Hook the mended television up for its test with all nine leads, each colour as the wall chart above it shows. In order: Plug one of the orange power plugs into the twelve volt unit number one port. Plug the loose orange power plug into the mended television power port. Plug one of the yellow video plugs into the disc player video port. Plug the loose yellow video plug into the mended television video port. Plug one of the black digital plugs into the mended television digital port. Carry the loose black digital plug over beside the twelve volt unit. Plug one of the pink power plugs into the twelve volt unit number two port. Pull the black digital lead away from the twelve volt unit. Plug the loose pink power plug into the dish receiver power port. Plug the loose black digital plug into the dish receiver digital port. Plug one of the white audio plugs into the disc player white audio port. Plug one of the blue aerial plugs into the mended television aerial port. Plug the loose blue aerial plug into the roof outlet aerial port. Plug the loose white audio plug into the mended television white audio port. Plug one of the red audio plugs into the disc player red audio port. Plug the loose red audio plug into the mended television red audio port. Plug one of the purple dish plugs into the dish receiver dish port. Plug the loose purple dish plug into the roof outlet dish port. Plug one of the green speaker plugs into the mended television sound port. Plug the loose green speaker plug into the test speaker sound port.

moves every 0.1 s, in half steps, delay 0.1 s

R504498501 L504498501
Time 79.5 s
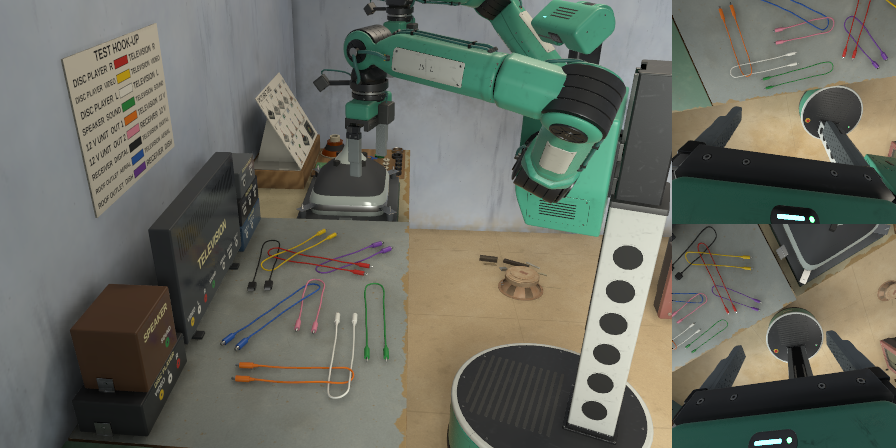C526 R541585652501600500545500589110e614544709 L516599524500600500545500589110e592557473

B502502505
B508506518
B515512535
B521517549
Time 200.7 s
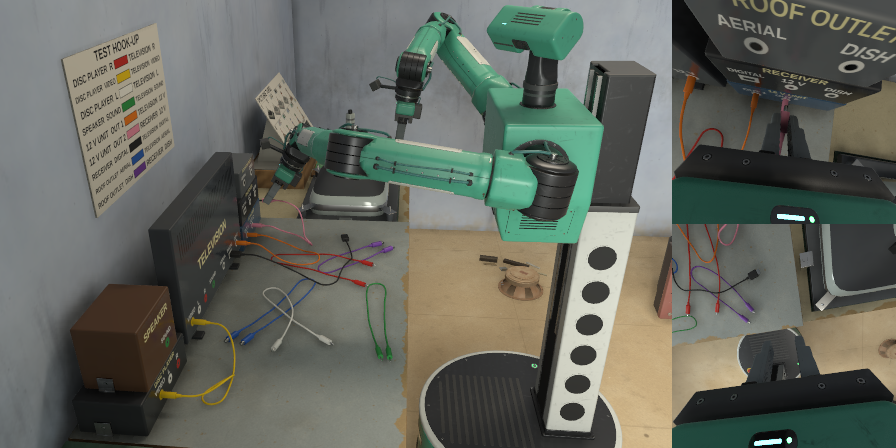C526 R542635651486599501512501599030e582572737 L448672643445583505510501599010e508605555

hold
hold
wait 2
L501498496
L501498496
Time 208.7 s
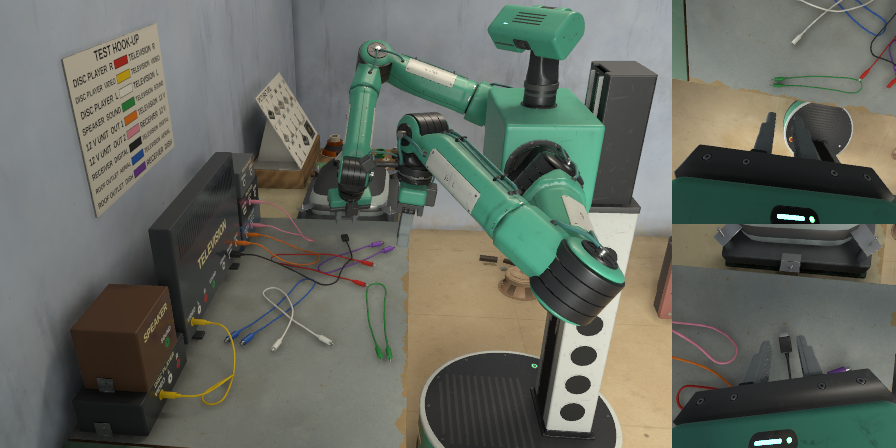C526 R505685636491587549598500518034e528583683 L531634508486599502511500599022e584609433

R499548506500502500500
R499554504
R500546502
R501532502
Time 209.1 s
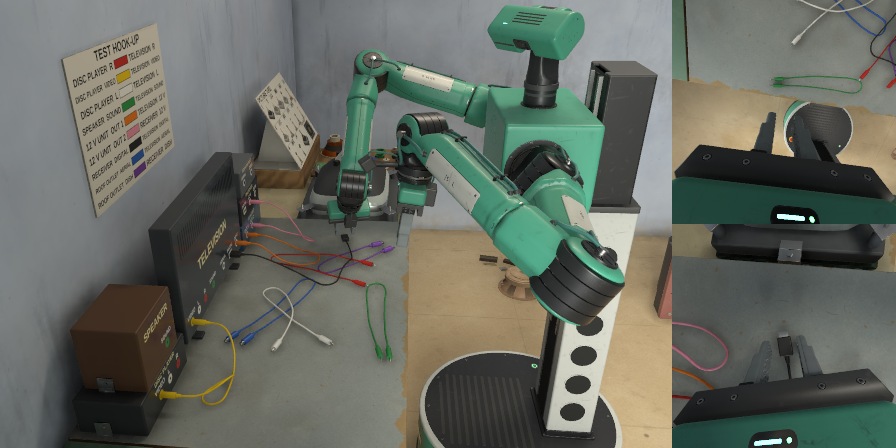C526 R505695636492587549598500517034e526589682 L530634508486599502511500599022e584609433

R501518502
hold
R502504500500500500466
L500498502
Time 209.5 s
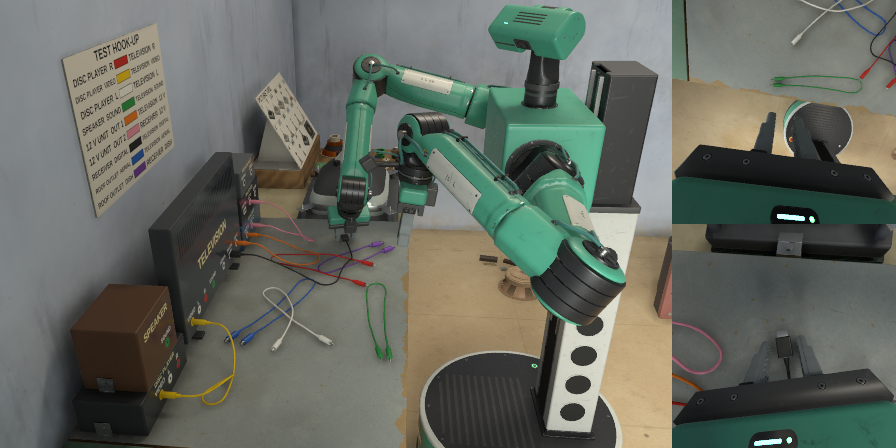C526 R505698637492587549599500517034e525592681 L531633508486599502511500599022e584609433

hold
hold
hold
hold
R496478501498496501500
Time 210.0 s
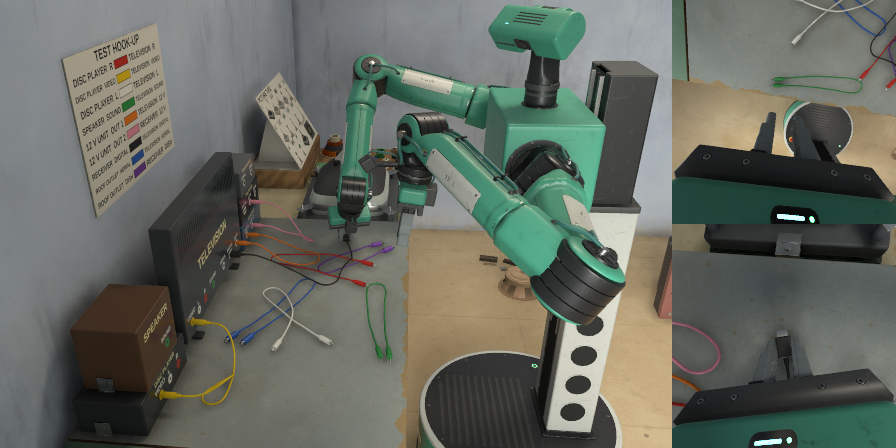C526 R505698637492586550599499517019e525593681 L531633508486599502511500599022e584609433

R489448501498490501500
R482416500500476500500e522440512
R472402497502462500500e529428515
R456400493500454500500
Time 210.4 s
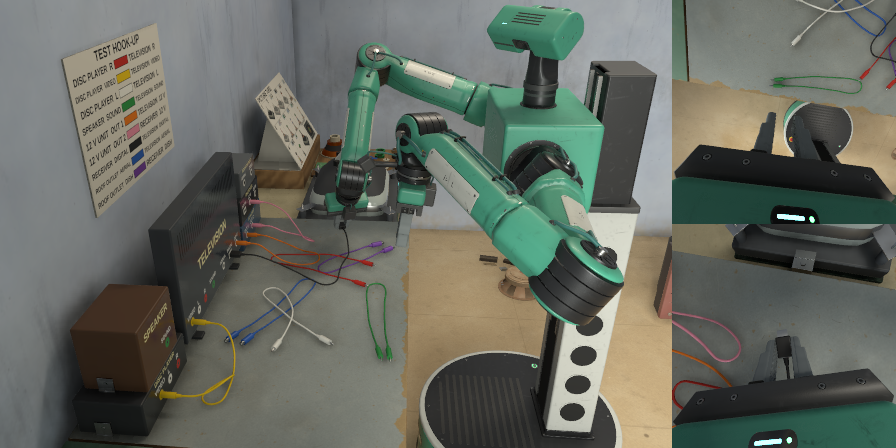C526 R501685636485587547595500530019e528585683 L530633508486599502511500599022e584609433

R442406494500452500500
R428418492500450500500
R418432490500448500500
R408448490501448502500
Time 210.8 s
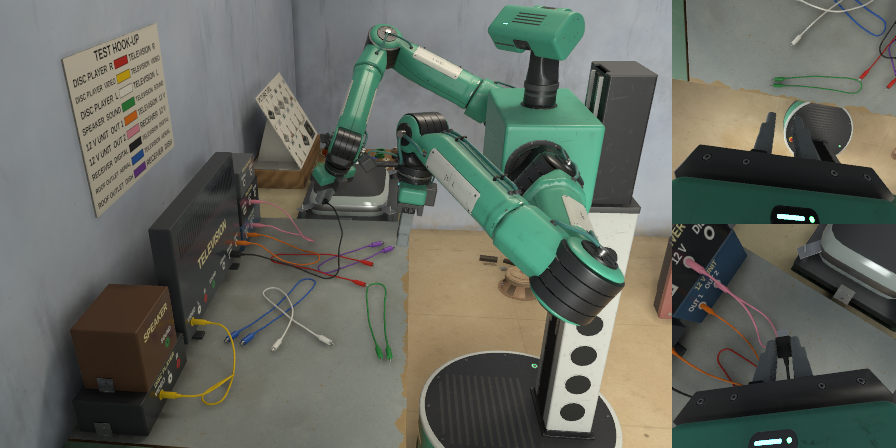C526 R490668634471587540580500559019e534574688 L530633508486599502511500599022e584609433

R400466490501448502500e501504506
R396488489500448502500e491522504
R397510491500448500500e483540504
R402534494500448500500e479552503
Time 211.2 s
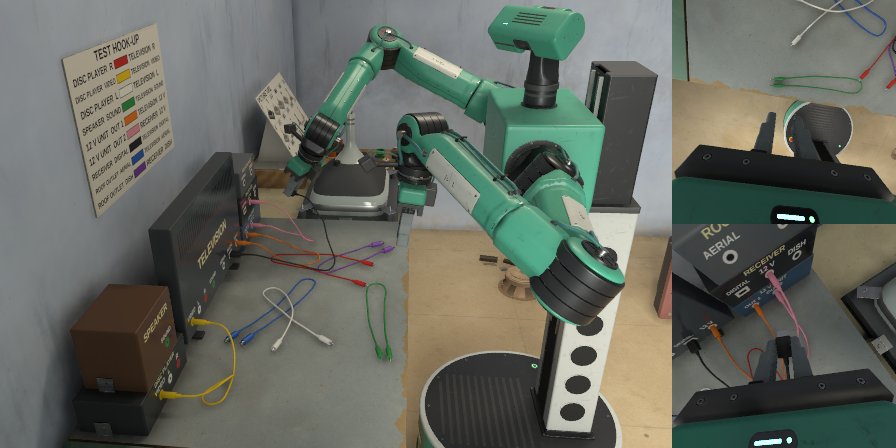C526 R465661631457587524547500588019e535574690 L530633508486599502511500599022e584609433

R415550495500452502500e477558502
R437550497500462502500e481554503
R461540501500472502500e487542503
R483522502500484502500
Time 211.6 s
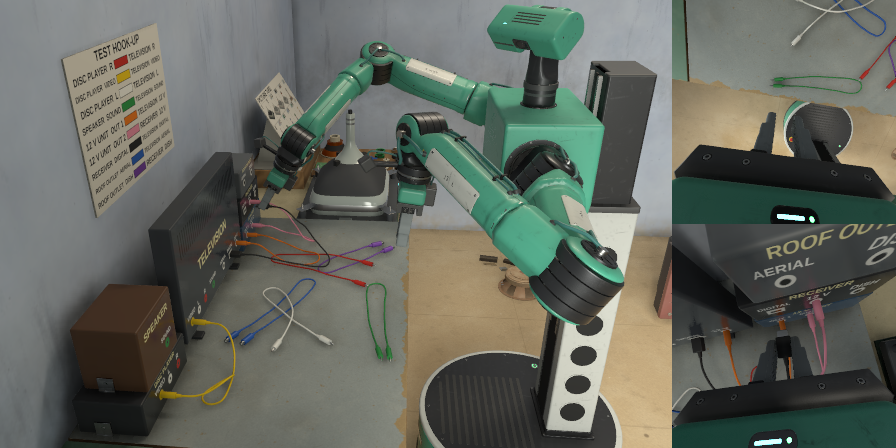C526 R448671630451587508516500599019e530585691 L530633508486599502511500599022e584609433

R498506501
hold
hold
hold
hold
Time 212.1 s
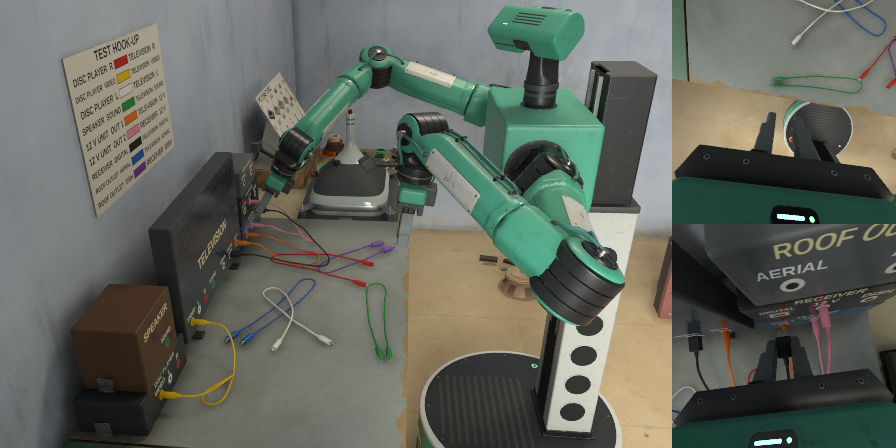C526 R446673630450587506512500599019e530588691 L530633508486599502511500599022e584609433

R489502503499500498500
R478502505
R479502503499500498500
R485498502
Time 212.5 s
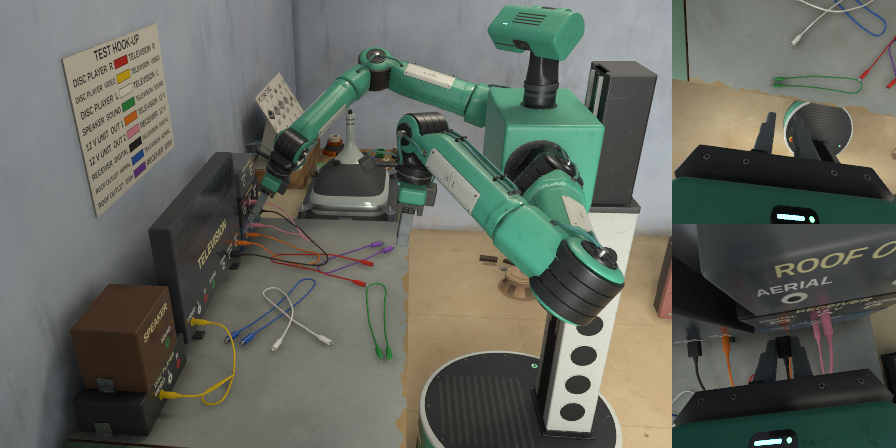C526 R443674630452587506512500599019e529590691 L530633508486599502511500599022e584609433

R491498504
R491498504
R491498504
R489500503
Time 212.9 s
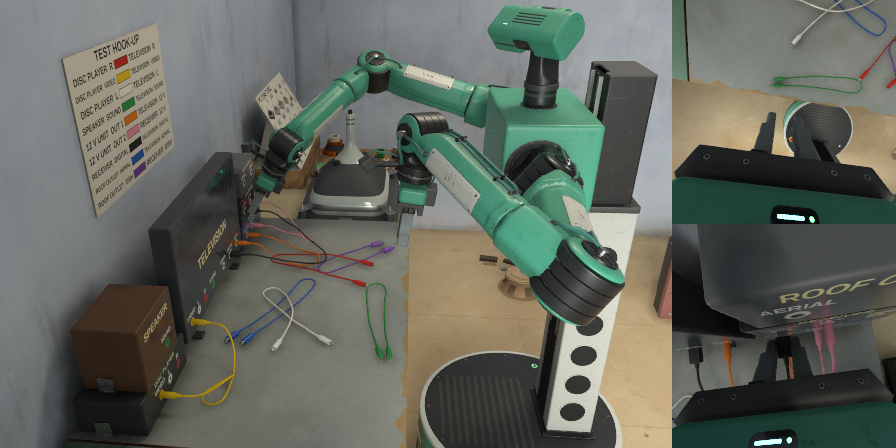C526 R440673631452588505512500599019e528591689 L531633508486599502511500599022e584609433

hold
hold
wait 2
R489500503
R483500504
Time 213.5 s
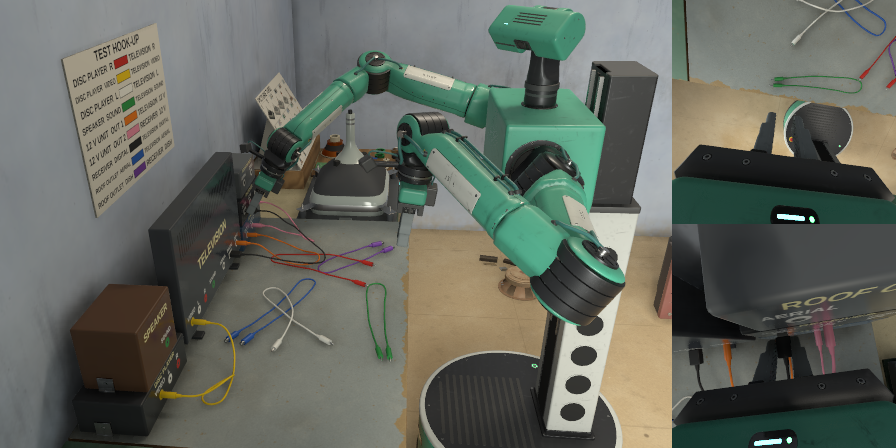C526 R440673631453588505512500599019e528592689 L531633508486599502511500599022e584609433

R480500505
R478500505
hold
hold
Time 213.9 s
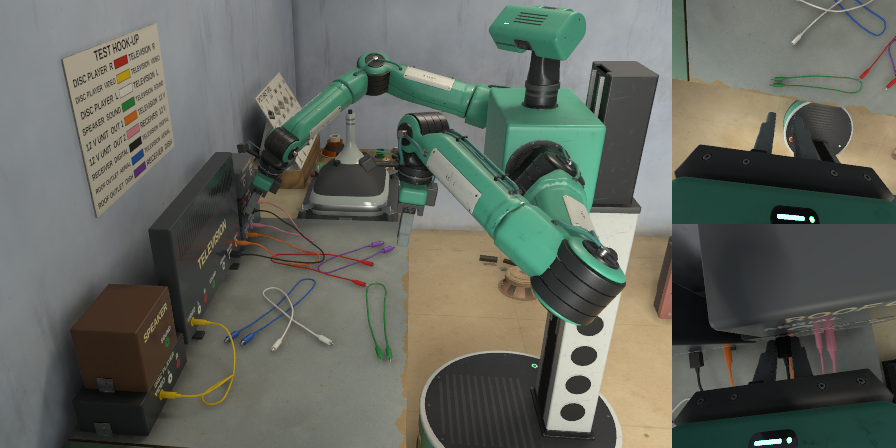C526 R438673631454588505512500599019e527593688 L531633508486599502511500599022e584609433

R490500506
R495500503
R501500502
R506500501
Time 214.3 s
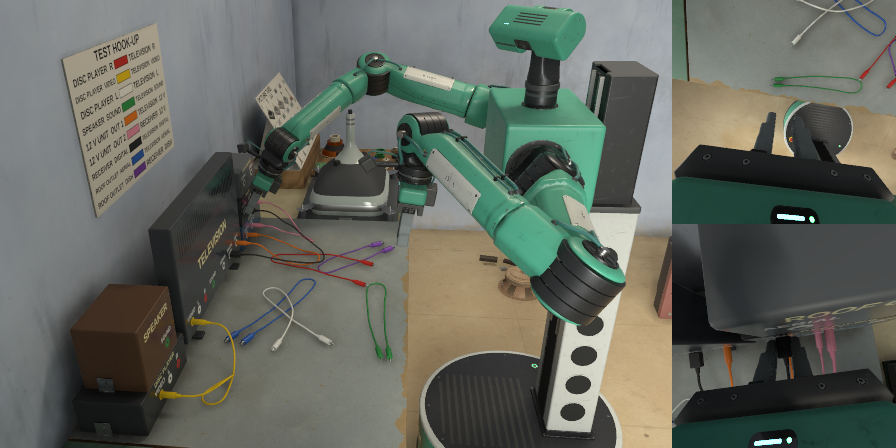C526 R438673631453588505512500599019e527592688 L530633508486599502511500599022e584609433

hold
hold
R506500501500500500511
hold
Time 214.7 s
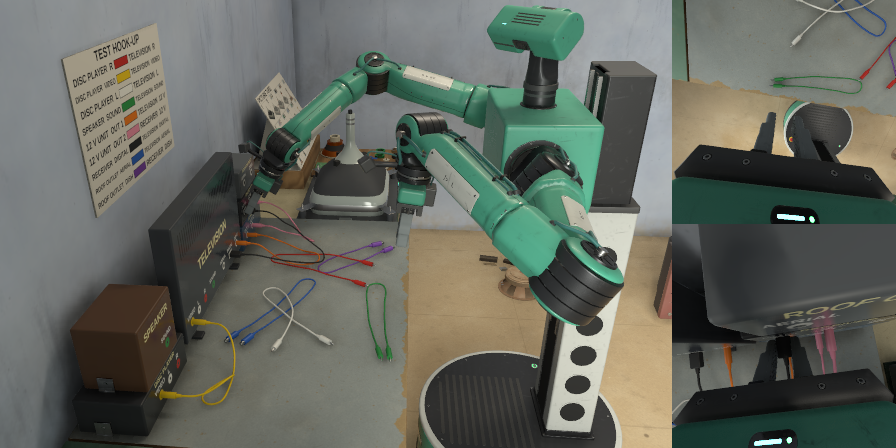C526 R438673631452587505512500599019e528592689 L530633508486599502511500599022e584609433

hold
hold
R506492501 L500500502500498500500
R520474501 L484512504500494502500
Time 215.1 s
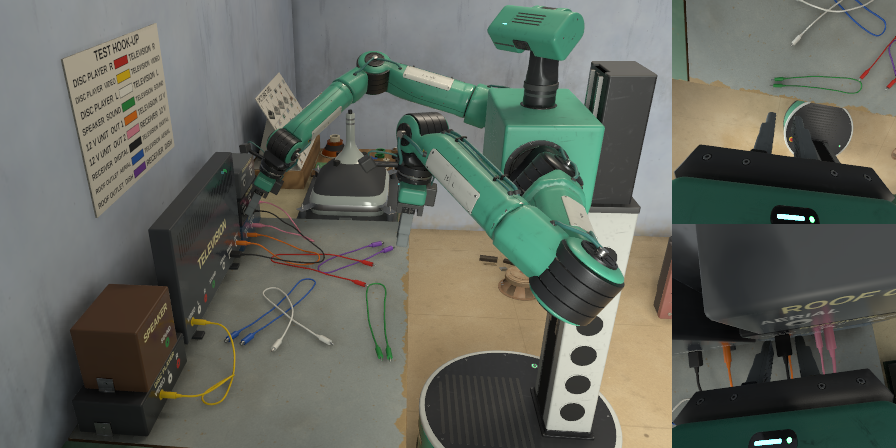C526 R439674631452587505512500599030e528592689 L530633508486599502511500599022e584609433

R539456501500500498500 L468524504499490504500
R566448508499500496500 L453532505501480506500
R589446514498500491500e538450545 L445536505500470510500
R602450519499500489500e544448546 L443538506499464512500
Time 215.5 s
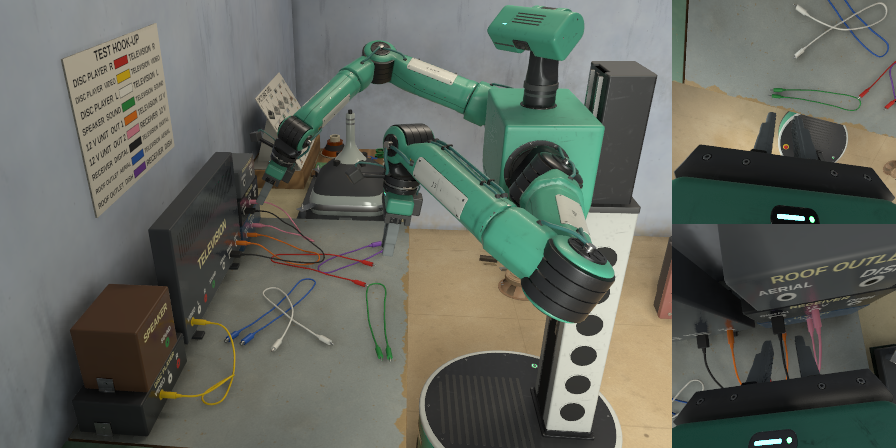C526 R450664632454588505512500599030e532585694 L522640509483599500499500600022e581609434

R606456520499500487500 L443540506499464512500
R606462520499500487500 L441540506500466510500e459482517
R606464520499500487500 L441538506498466510503
R608466522497500487500 L443538506495464511500
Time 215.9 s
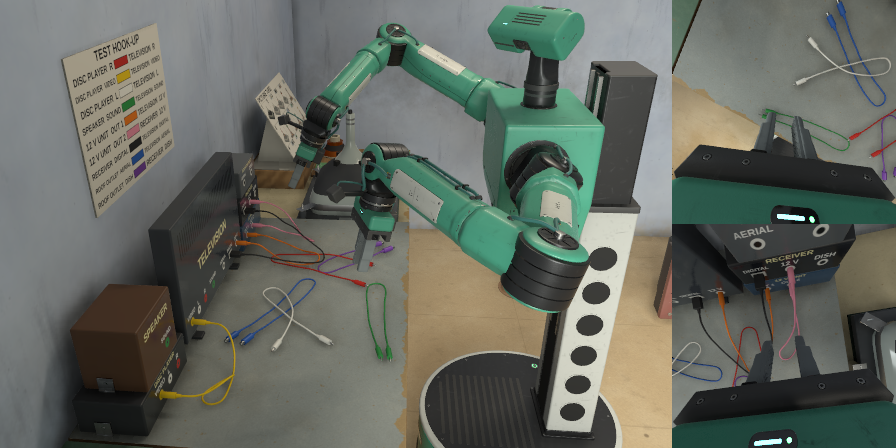C526 R472655636461592505512500599030e542575705 L509649510477597493473500596023e573606436

R610466523497500487500 L443540506495464511500
R610468523499502487500e553476542 L443540506495464511500
R610468523499502487500e556476541 L443540506495466511500
R610470523499500487500e555486543 L443540505495466511500
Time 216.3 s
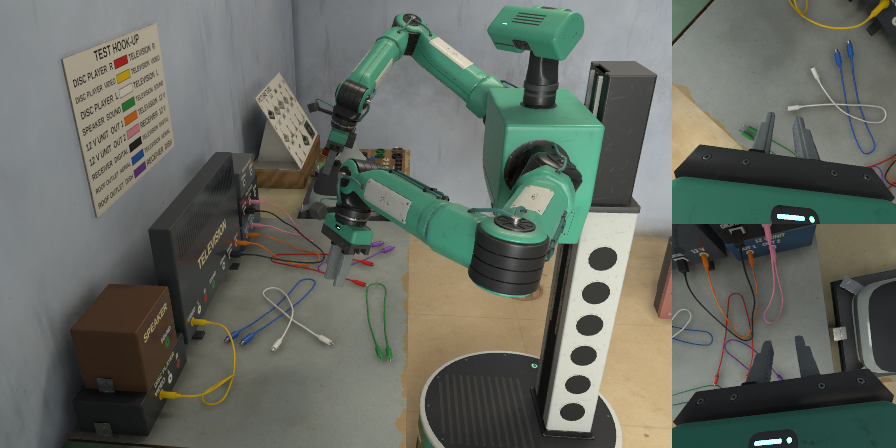C526 R496648641469595504512500599030e554570716 L495658511473595482447501585025e562604441

R610470523499500487500e557492543 L445540505494466509503
R610470523498500485500e560494542 L445542507494466509500
R610470523498500485500e562496542 L445542507494466509500
R610472523499500487500e560500540 L445542505492464508500
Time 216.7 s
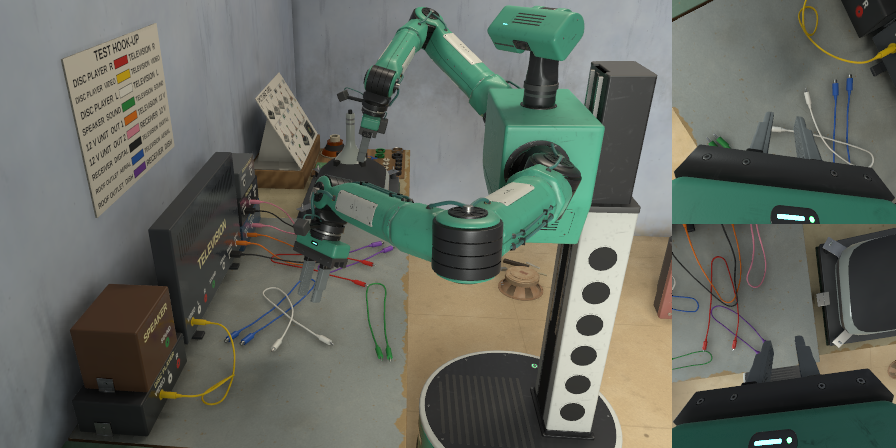C526 R519641646478598502512501599030e568567726 L482668511473592471427500568028e548603449

R606472522499500487500e561504538 L448544504492464508500
R586476519499500489500e551504529 L450546504492466506500
R563482513500500492500 L452544505490468506500
R533492506 L464536504493474504500
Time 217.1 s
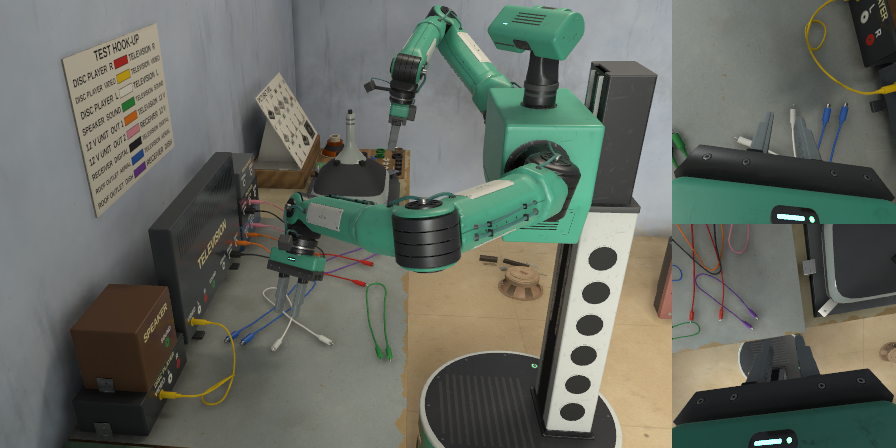C526 R539636650485599501512500599030e581567734 L470678512479588458411500546028e535605460

L479528503495482503500
R504498499 L490514500
L498502500
hold
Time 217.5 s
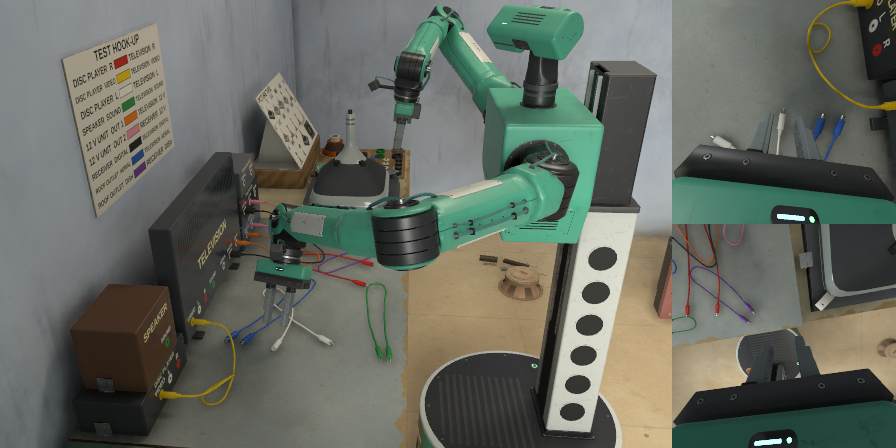C526 R542635651487599502512500599030e583567735 L466684512482587453407500536028e528608467

hold
L500524500
L500548500e489520512
L500556500500502500500e489522512
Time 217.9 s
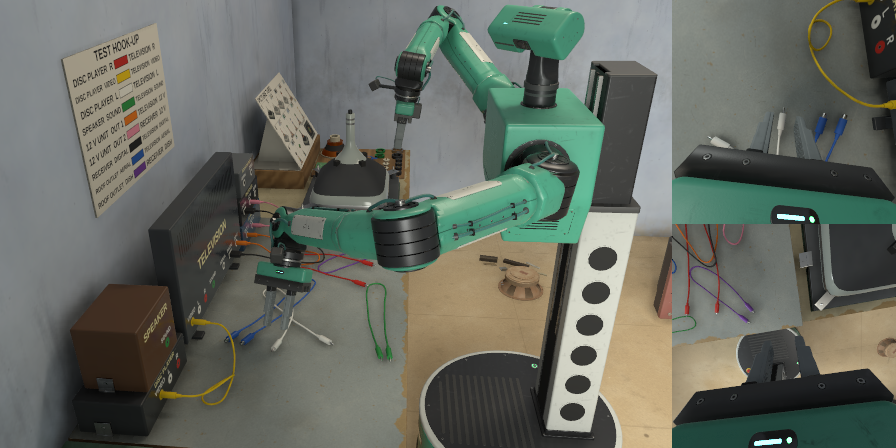C526 R542635651487599502512500599030e583567735 L466687512482587453407500536028e528609467

L500548500e488520514
L502534500
L502520500
hold
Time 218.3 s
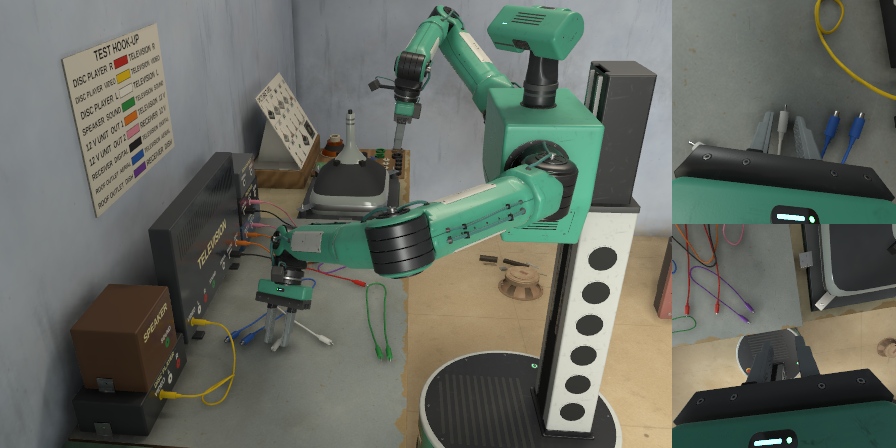C526 R542635651487599502512500599030e583567735 L465697512482586453407500537028e526613469

hold
L502502500500500500472
hold
hold
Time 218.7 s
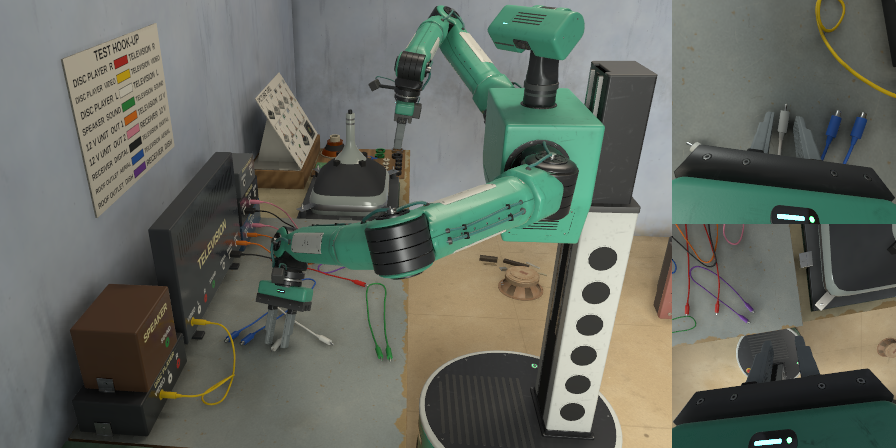C526 R542635651487599502512500599030e583567735 L465697513481586453407500537016e526613469

hold
L502502499
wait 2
L502474499500502500500
L505442497500508500500
L508408494500522500500e528456470
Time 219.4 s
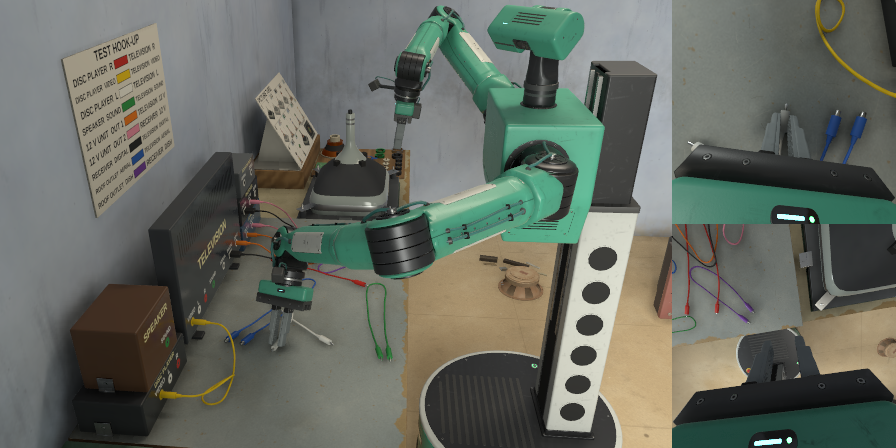C526 R542635651487599502512500599030e583568735 L465697513481586453407500537011e526613469

L513388489500536500500e544446457
L520378484500544500500
L526380480498548501500
L529382474493550504500
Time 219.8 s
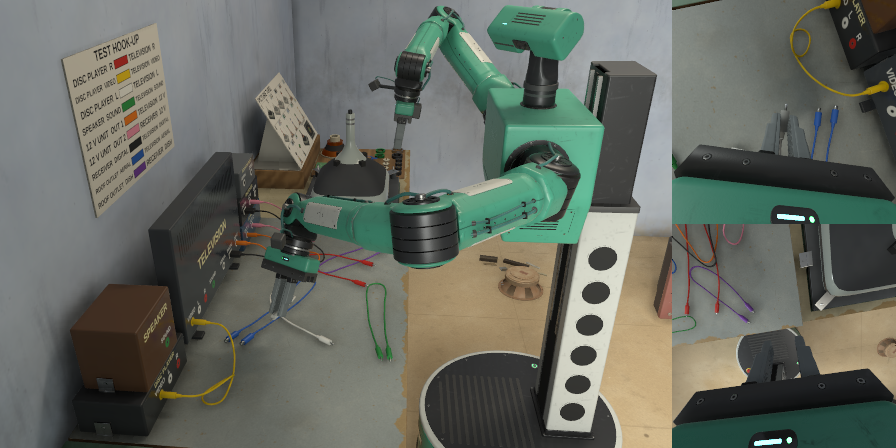C526 R542635651487599502512500599030e583568735 L468673510470586460419500559011e536603459

L530384470492550508500e582478442
L528384464491552512500e593490441
L527386459490552514500e599508442
L524388452492550515500
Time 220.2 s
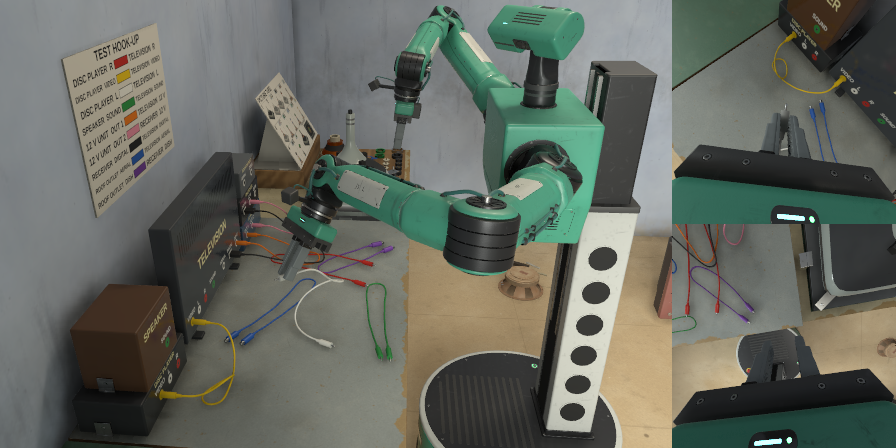C526 R542635651487599502512500599030e583567735 L474647504451582471448500586011e556599445

L521388449494550515500
L519390449496552517500
L516388450498550518500
L515384456498544518500
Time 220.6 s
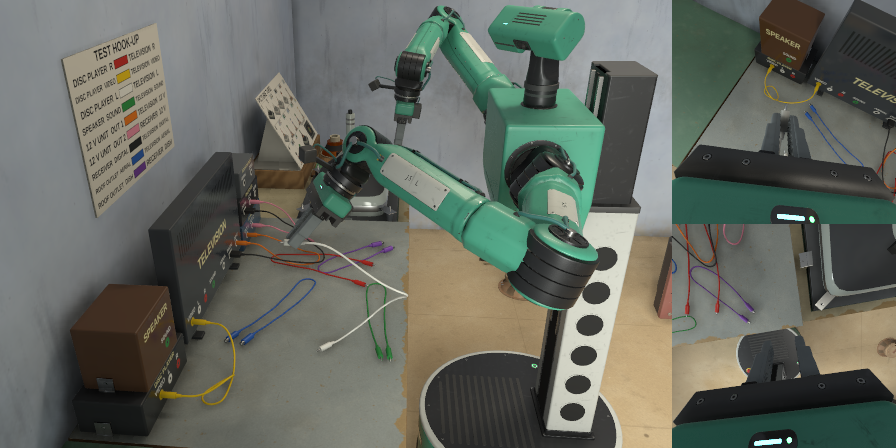C526 R542635650487599502512500599030e583568735 L479623493433574490485500599011e578606435

L511382464498534518500
L503386462500520518500
L495402452501506515500
L486448424
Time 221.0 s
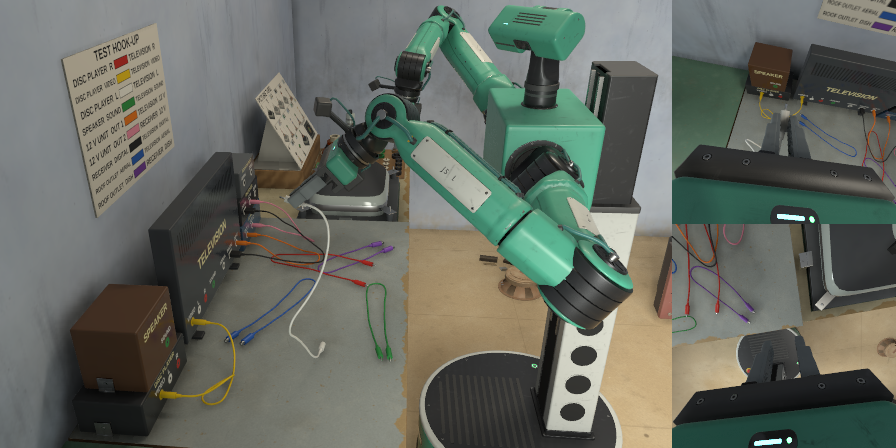C526 R542635650487599502512500599030e583568735 L481598484424564508511500599011e587611432

L476498404
L464544411499500496500
L452572435499500489500
L438588476497498487500
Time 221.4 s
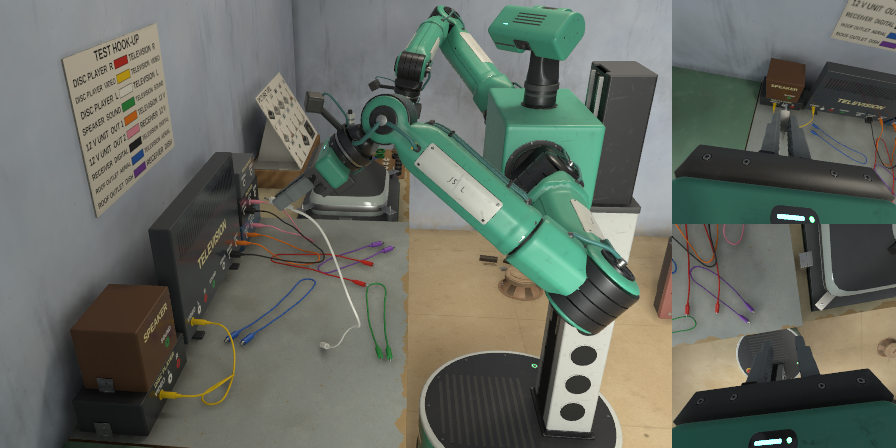C526 R542635650487599502512500599030e583568735 L476595465423563509511500599011e589613432

L433592512497498487500
L437598532497500487500e458474512
L443602538498500485500e455470514
L452606536498500485500e449476516
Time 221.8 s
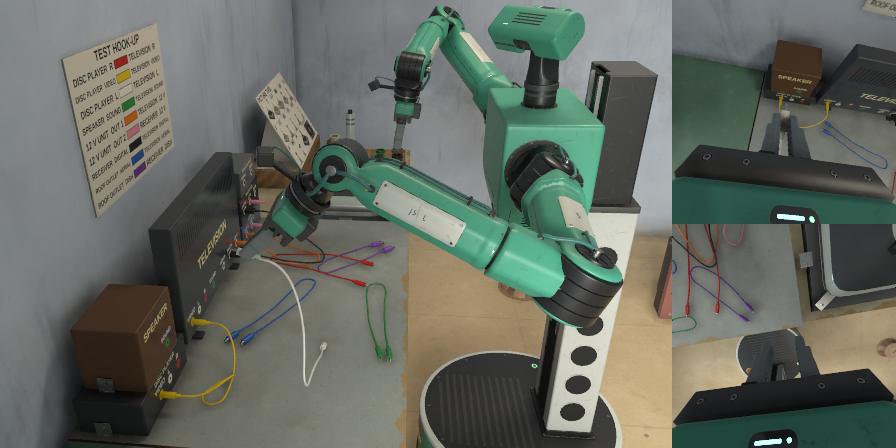C526 R542635650487599502512500599030e583567735 L461616464430571508511500599011e582610433

L457610531498500483500
L462614528498500483500
L467614527498500483500
L471616524498500483500
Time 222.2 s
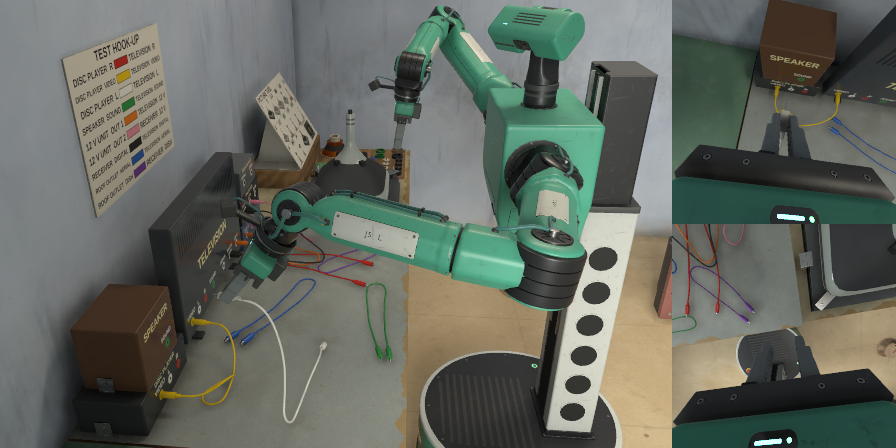C526 R542635650487599502512500599030e583568735 L452638470439579507511500599011e571606437

L472618522498500485500e435498529
L469616519499500489500e439502530
L465612518499500494500e436512534
L453604517499500496500e430522540
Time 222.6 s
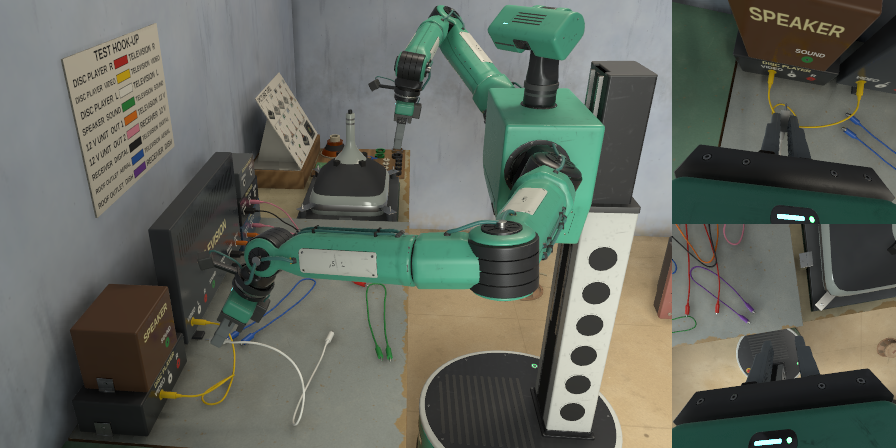C526 R542635650487599502512500599030e583567735 L443668475449586505511500599011e558606443

L445590515e429520546
L452566513
L465540508
L483516504
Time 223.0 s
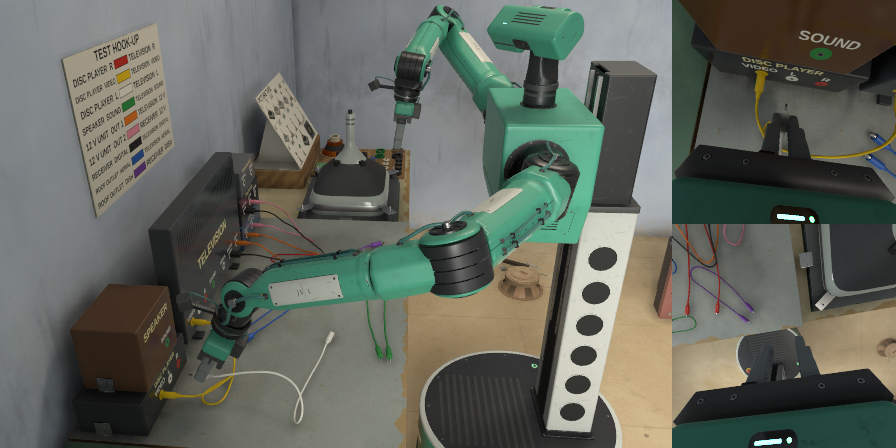C526 R542635650487599502512500599030e583567735 L432688478452587505511500599011e544610451

hold
hold
hold
L486496505
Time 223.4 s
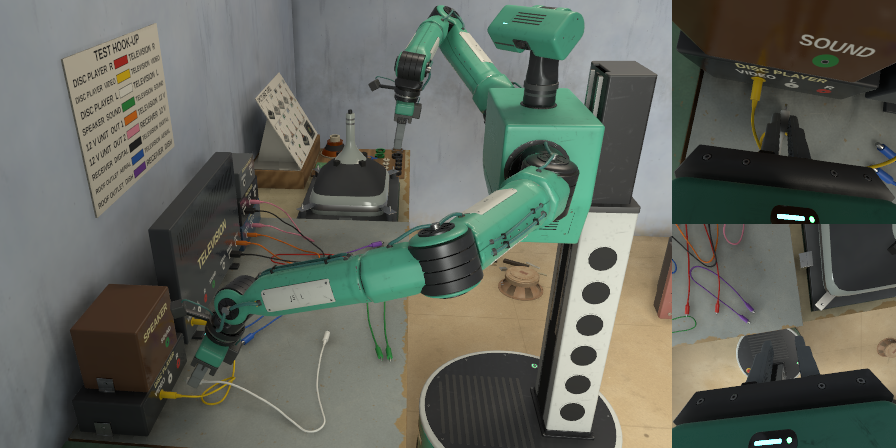C526 R542635650487599502512500599030e583567735 L430691478451587505511500599011e542612453

L473494508502500500500
L475496508
L484496504
L489496503
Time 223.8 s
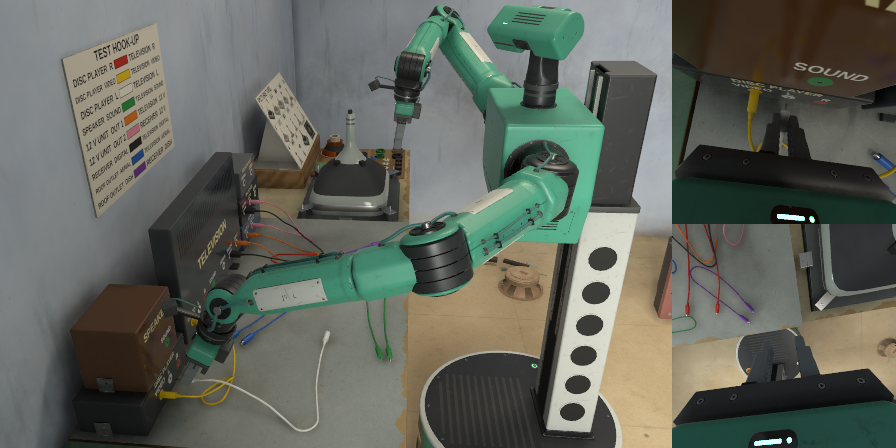C526 R542635650487599502512500599030e583567735 L425691479451587506511500599011e538613456

L491496502
L489498501
L489496501
L493496502
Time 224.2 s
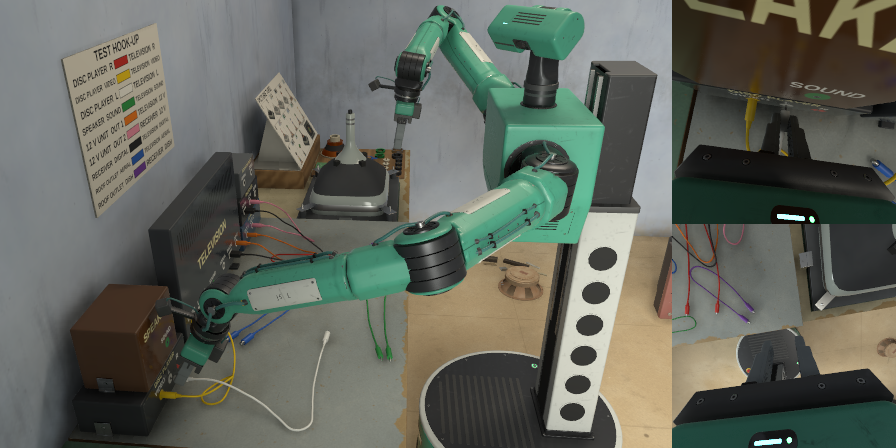C526 R542635650487599502512500599030e583567735 L422690479451587506511499599011e536613458

hold
hold
L491496502
L485496502
L483496502
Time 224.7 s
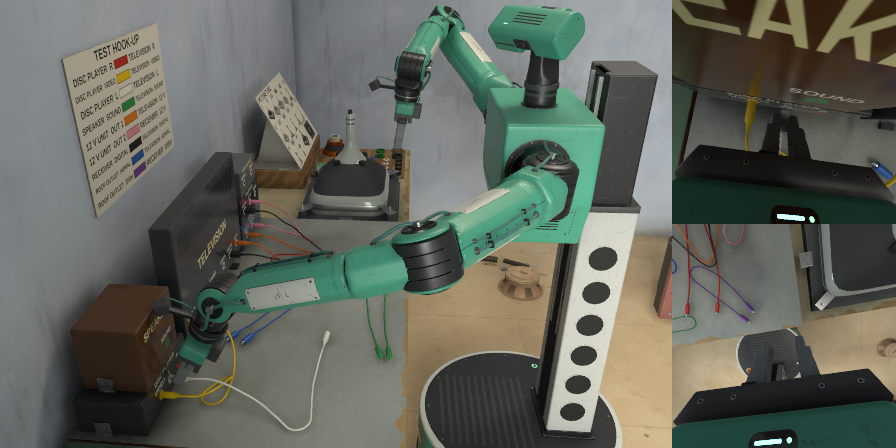C526 R542635650487599502512500599030e583567735 L422690479452588506511500599011e535614459

L481496503
hold
hold
L496496501
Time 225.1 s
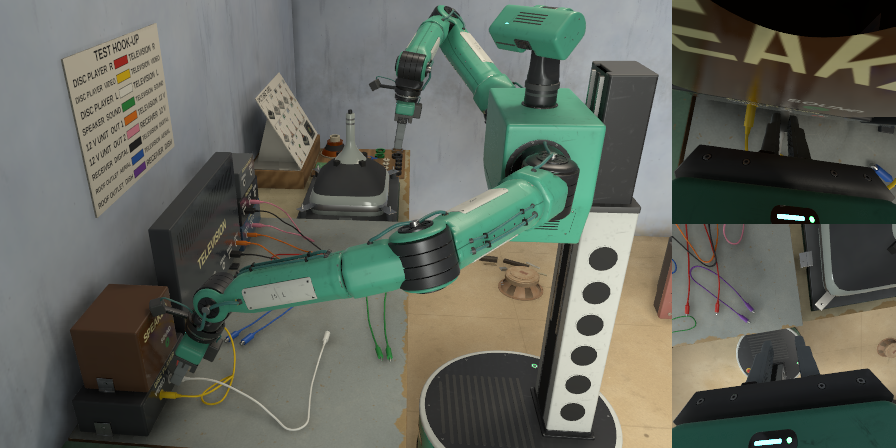C526 R542635650487599502512500599030e583567735 L421690480453588506511499599011e534614460

L504496501
L504496501
hold
hold
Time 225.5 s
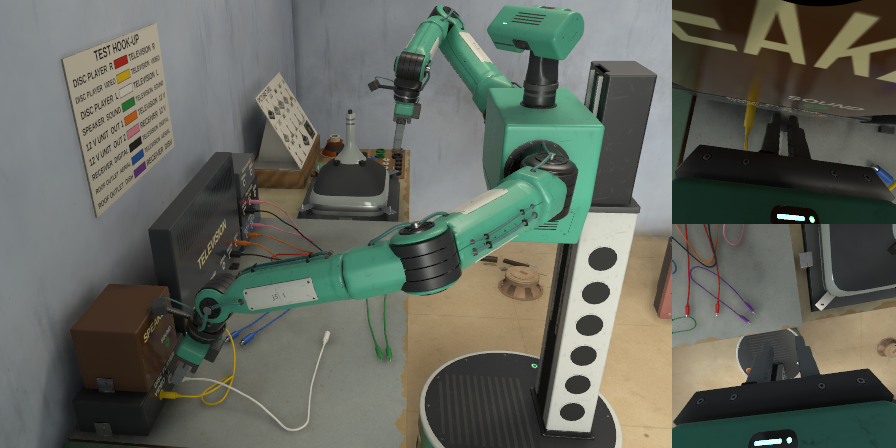C526 R542635650487599502512500599030e583567735 L421690480451587506511500599011e535614459

hold
L503494503500500502511
hold
L504496499500500500500
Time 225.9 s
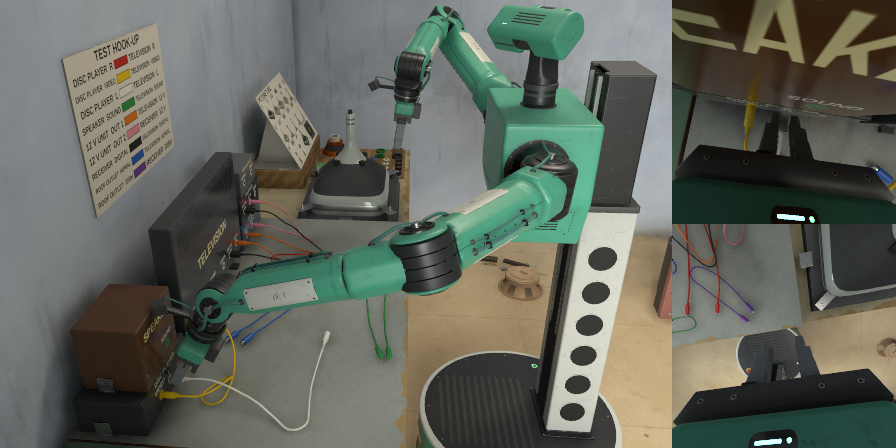C526 R542635650487599502512500599030e583567735 L421690480451587506511500599022e535614459

L502498499
L504496499
L512478501e503486497
L522456503500496500500e515474487
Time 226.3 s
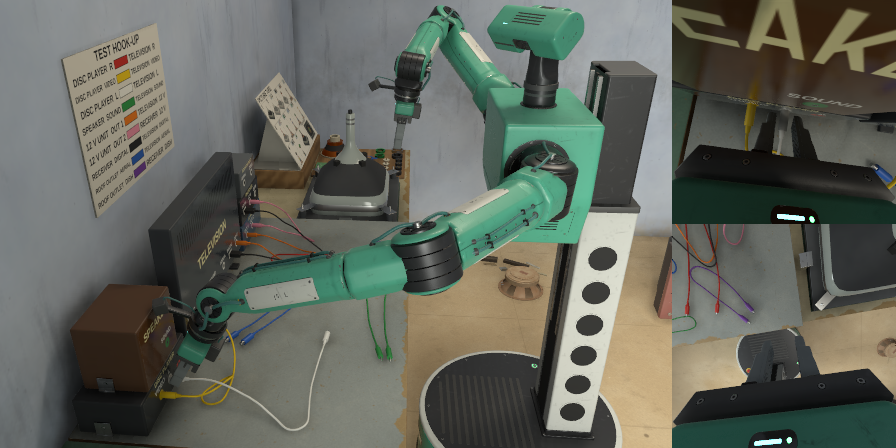C526 R542635650487599502512500599030e583567735 L421690480451587506511500599022e535614459

L530438520500482500500e520462486
L536430538500466500503
L536438556500454500500
L534454570500448500504
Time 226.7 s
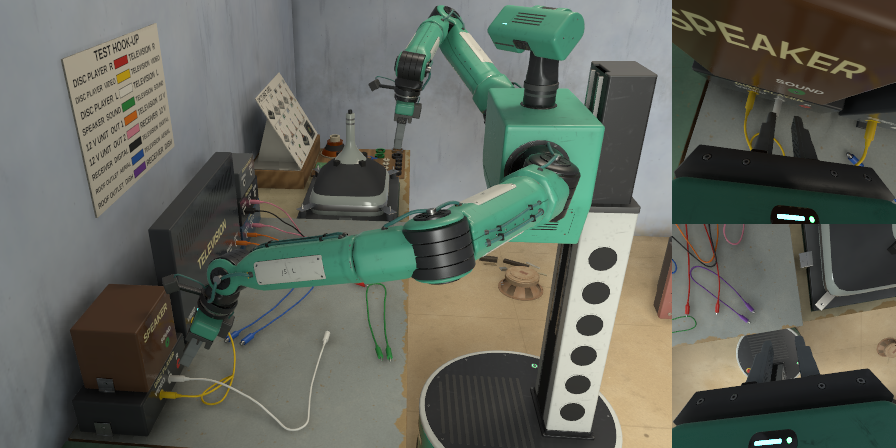C526 R542635650487599502512500599030e583567735 L427678483450587499498500600023e539606455

L532470580500446500500
L531484582500446500500e456468551
L531502584500446500500
L528514585500446500500
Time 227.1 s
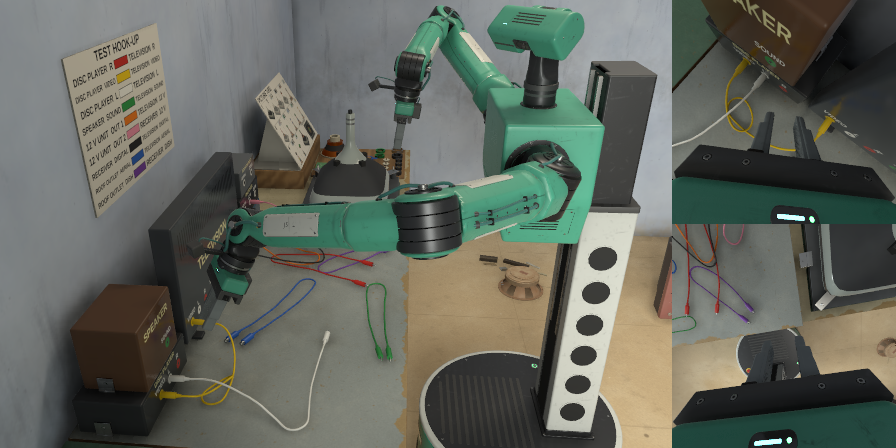C526 R542635650487599502512500599030e583567735 L434672500454587480459500591027e534598462

L526532579500446500500
L523542567500450500503e444514577
L517544547500460500500e457514564
L512536528500472500500
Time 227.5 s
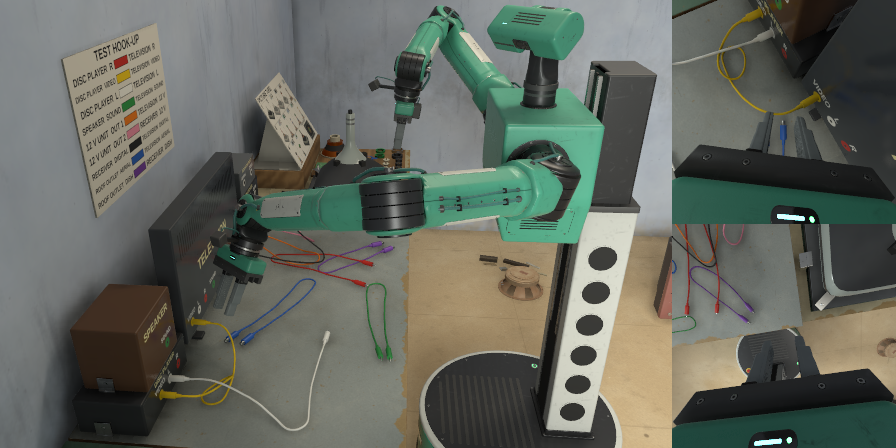C526 R542635651487599502512500599030e583567735 L439678517466586463426500568030e522599478

L506518510502486500500
L503504503502496500500
hold
hold
